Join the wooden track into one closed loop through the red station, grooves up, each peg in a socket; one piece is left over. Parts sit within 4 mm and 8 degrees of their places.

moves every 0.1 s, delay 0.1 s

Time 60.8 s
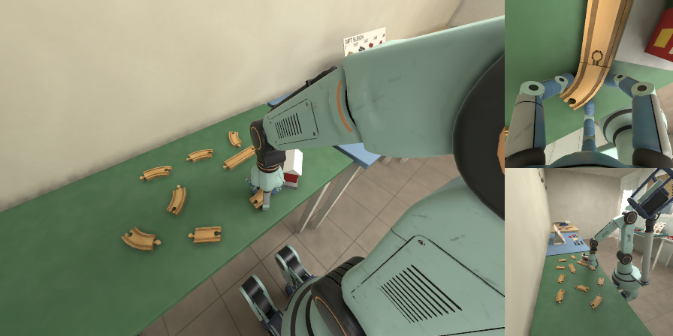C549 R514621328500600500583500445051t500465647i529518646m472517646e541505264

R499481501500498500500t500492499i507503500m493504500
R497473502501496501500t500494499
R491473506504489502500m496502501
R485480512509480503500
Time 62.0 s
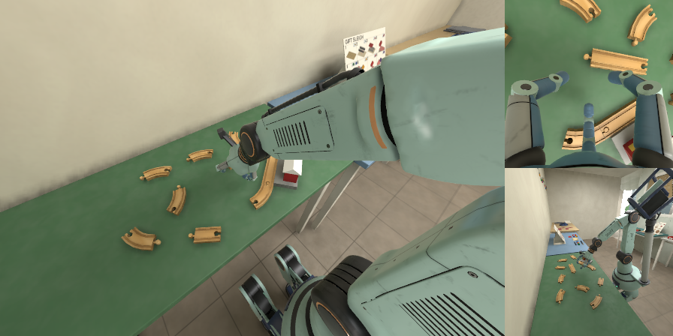C549 R487608350470584545587504549067t500458646i536521647m464521647e544505264

R466500527514468486500
R465501527513469486500
R465500528511468484500
R466500528506468481500
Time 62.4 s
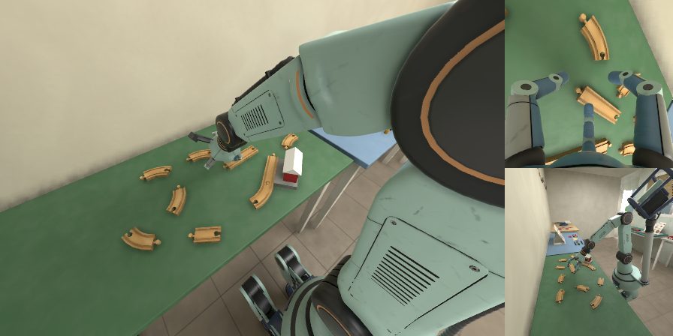C549 R472608363467583545551475582067t500458646i536521647m464521647e534508278

R465501528498467476500
R466504528490467473500
R472508524484471474500
R477511520481475477500
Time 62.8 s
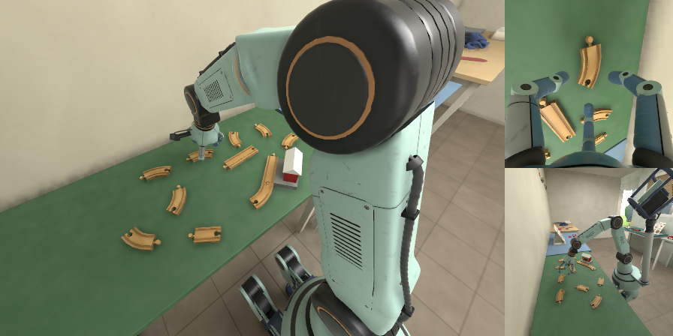C549 R458610375482595523494475597067t500458646i536521647m464521647e517521299

R486509512484484484500
R493507506490492491500
R498502502496497496500
hold
